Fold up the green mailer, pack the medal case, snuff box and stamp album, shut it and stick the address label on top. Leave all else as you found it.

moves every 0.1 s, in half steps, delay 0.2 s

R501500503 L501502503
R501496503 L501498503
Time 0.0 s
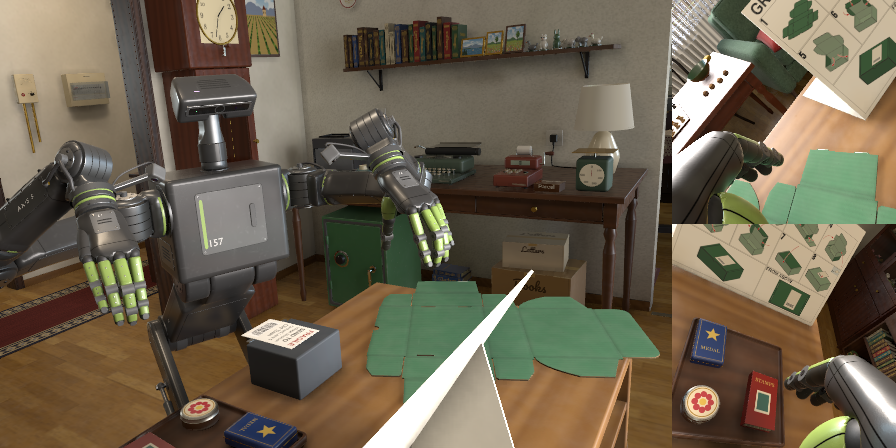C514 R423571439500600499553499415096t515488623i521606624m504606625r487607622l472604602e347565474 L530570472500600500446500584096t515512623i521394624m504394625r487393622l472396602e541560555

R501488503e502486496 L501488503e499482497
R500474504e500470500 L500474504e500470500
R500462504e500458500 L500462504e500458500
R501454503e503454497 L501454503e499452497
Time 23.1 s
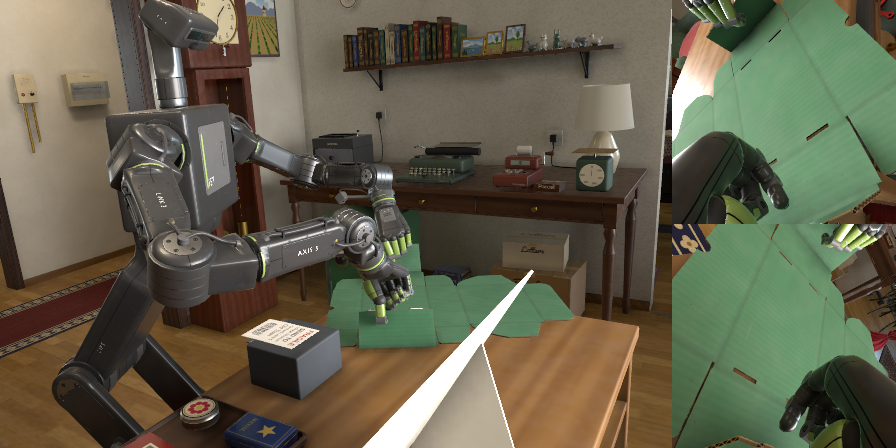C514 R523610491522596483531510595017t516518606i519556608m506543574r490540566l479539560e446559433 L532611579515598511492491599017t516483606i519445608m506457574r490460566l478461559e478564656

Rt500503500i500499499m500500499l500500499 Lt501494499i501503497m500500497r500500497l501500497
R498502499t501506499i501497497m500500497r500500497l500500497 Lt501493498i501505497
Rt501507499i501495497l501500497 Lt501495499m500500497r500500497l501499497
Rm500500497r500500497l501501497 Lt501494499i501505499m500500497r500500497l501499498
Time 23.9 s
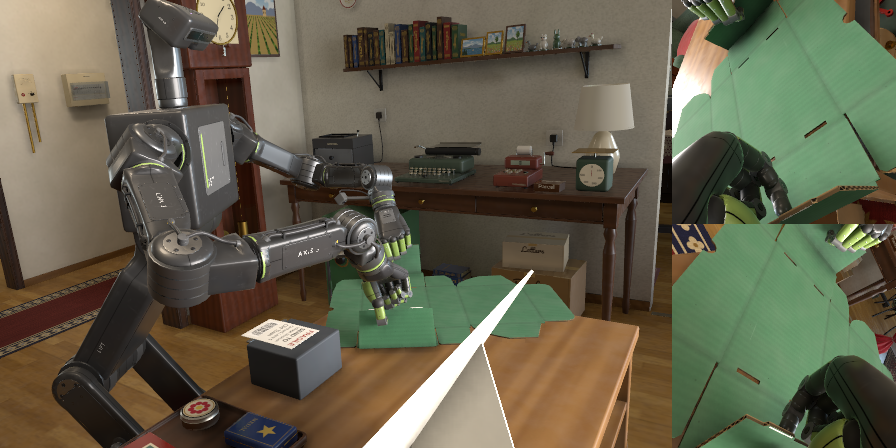C514 R523611491522596483529510595004t517526606i520547605m506543569r490540561l479540555e446559433 L532611578515598511492490599002t517472605i521454604m506457568r490460561l479460555e478564655

Rt501507498m500500497l500500498 Lt500494498m500500497r500499497l500499498
Rm500500497r500501498l500501498 Li501505497m500499498
Ri500494496 Lm500499498l500499499
Ri501493495m500501498r500501498 Li501506496m500499498r500499499
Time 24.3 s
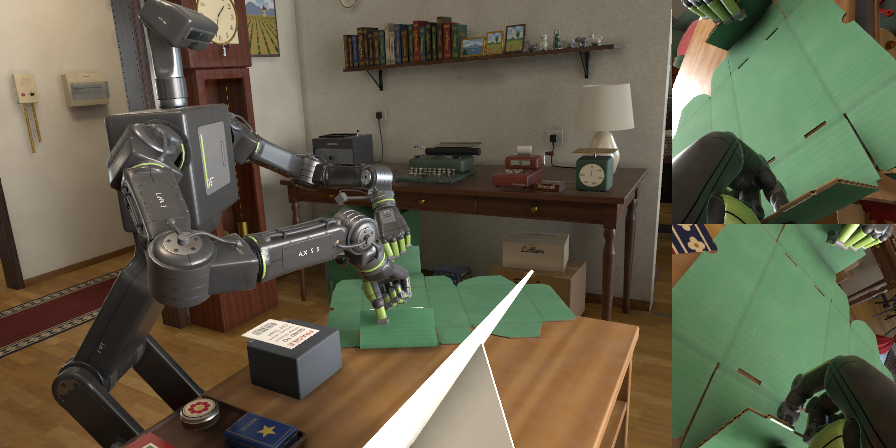C514 R523611491522596483529511595000t517530607i521547606m507544565r490541558l479540553e446559433 L532611578515598511492490599000t518469607i520454605m506456565r490459558l478459552e478564655

Rt501503497l500501499
B500505494
Rr499502499 Lr500499499 B501513484
B501522473
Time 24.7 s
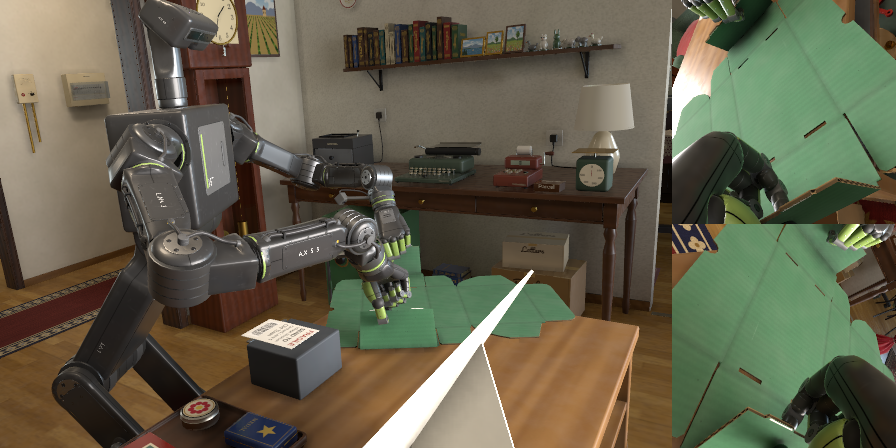C514 R522611490522596482529511595000t517531607i520548607m507544563r490542556l478541551e446559433 L532611578515598511492490599000t518469607i520454605m506455563r490458556l478458551e478564655

B502530463
B503538453
B503545445
B504551437
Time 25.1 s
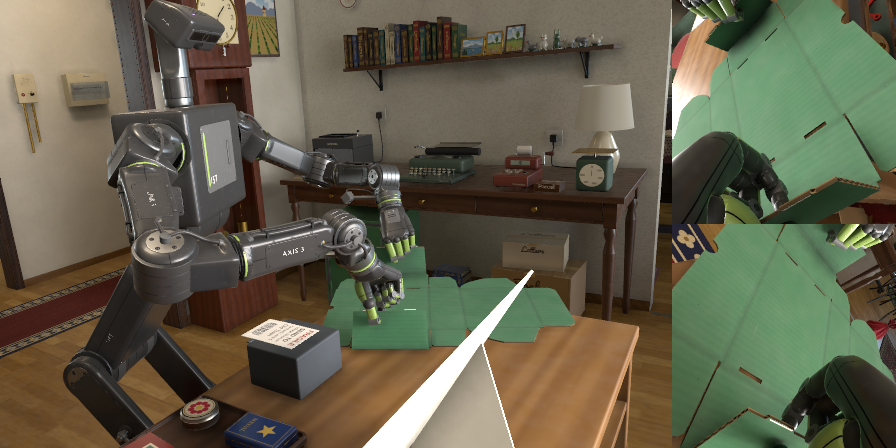C514 R518611491520596481538511592000t517531607i520547607m507544563r490543556l478542551e439559440 L536611577516598510501489599000t518469607i520454605m506454563r490457556l478458551e487564658

B505555431
B506559427
B506562423
B506563421
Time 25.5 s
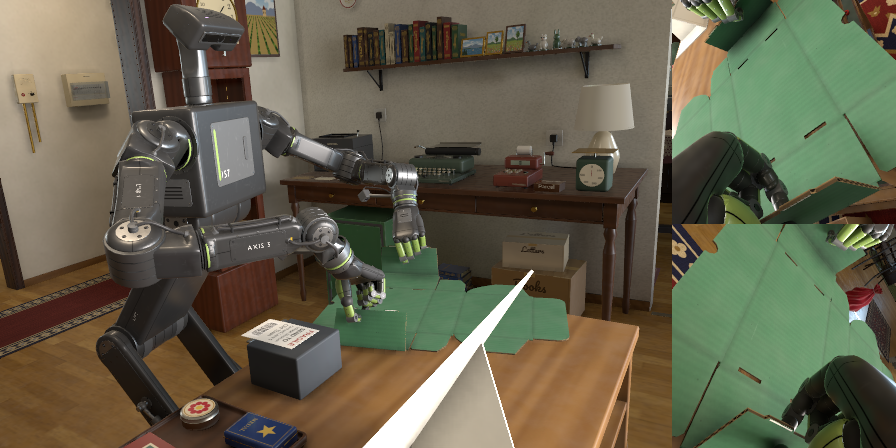C514 R509611493516596477555511583000t517531607i520547607m507544563r490543556l478542551e422559458 L543611575518598507521490597000t518469607i520454605m506454563r490457556l478458551e510564663

B506563421
B507563423
B506561425
B506557428
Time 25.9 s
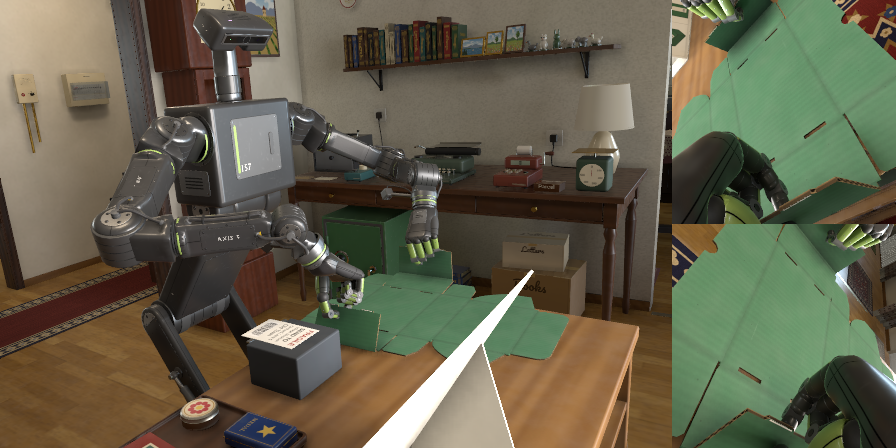C514 R499611499510596474573511567000t517531607i520547607m507544563r490543556l478542551e406559484 L552611570519598502543490590000t518469607i520454605m506454563r490457556l478458551e540564663

B505552435
B504548442
Ri502492494m500501500 B503541449
B502534457
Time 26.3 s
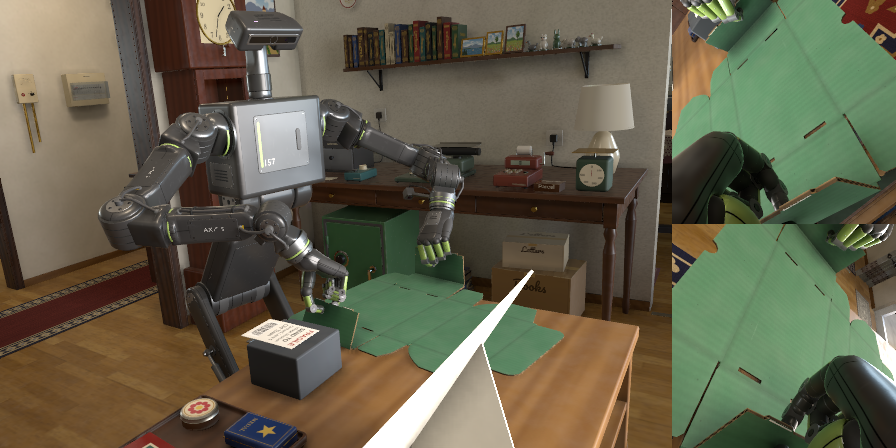C514 R492611505504596472586511550000t517531607i520547607m507544563r490543556l478542551e397559511 L558611563519598498561490578000t518469607i520454605m506454563r490457556l478458551e567564657

B501526468
B501517479
B501508489
hold
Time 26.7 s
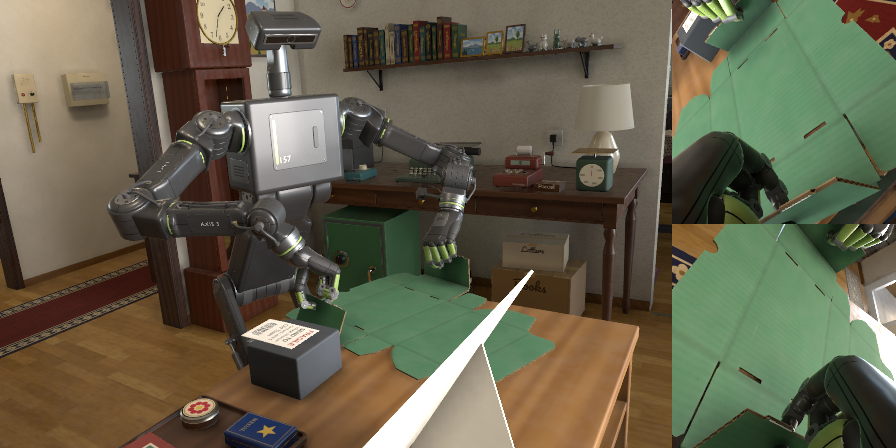C514 R489611510501596472591511540000t517531607i520547607m507545563r490543556l478542551e395559529 L561611560519598496570490571000t518469607i520454605m506454563r490457556l478458551e583564650

hold
L496500500500500500500
hold
hold
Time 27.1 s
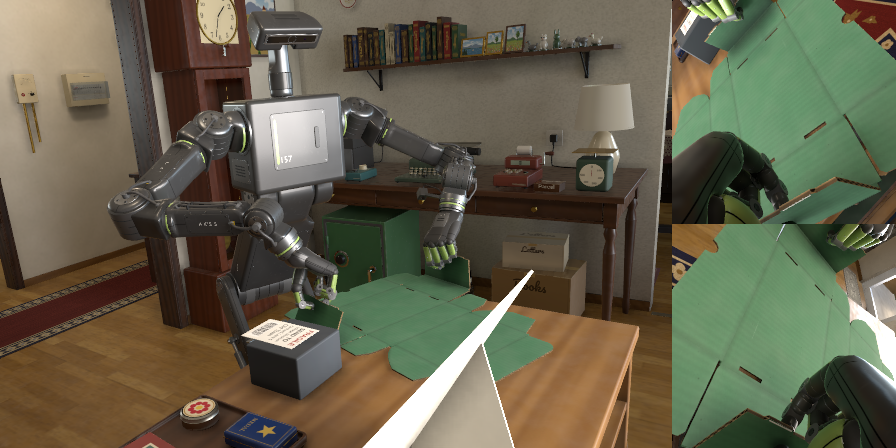C514 R488611509501596472592511539000t517531607i520547607m507545563r490543556l478542551e394559531 L561611558519598496571489570000t518469607i520454605m506454563r490457556l478458551e585564649

R501502507499500502500 L502502505501500498500
R503502514498502504500 L504502506503502497500
R504502517498502506500 L504502506504502495500t499497497
R504502517498502506500t501502498i502492493 L502502505504502495500
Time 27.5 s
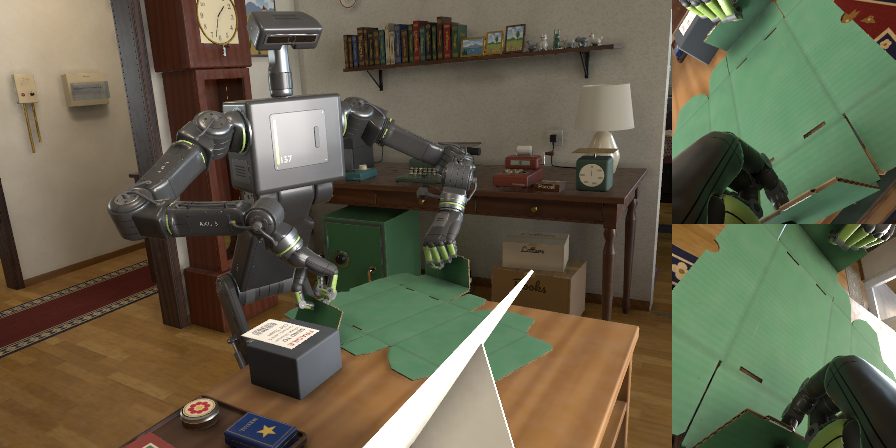C514 R488611510499596472591512539000t517531607i520547607m507545563r490543556l478542551e395559531 L561611559519598496571488569000t518469607i520454606m506455563r490457556l478458551e585564649

R504502517500502504500 L501502507503502497500
R504502517500502504500 L503502508503502497500
R504502517498502506500 L503502508504502495500
R506502518498502506500 L504502506504502495500
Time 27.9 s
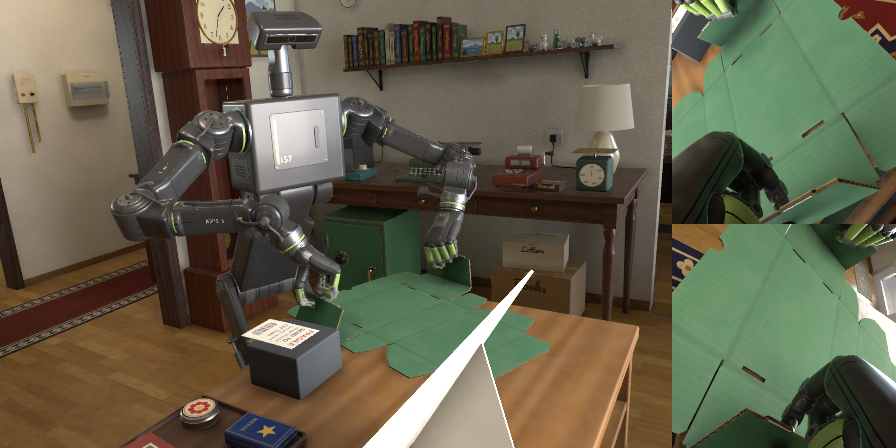C514 R488611513495596471591516537000t517531607i520547607m507545563r490543556l478542551e396559531 L562611560522598499572485568000t517469607i520454605m506455563r490457556l478458551e585563648

R506502518498502504500 L502502505503502497500
R505502515498502504500 L502502505503502497500
R502502510 L500502504503500497500
hold
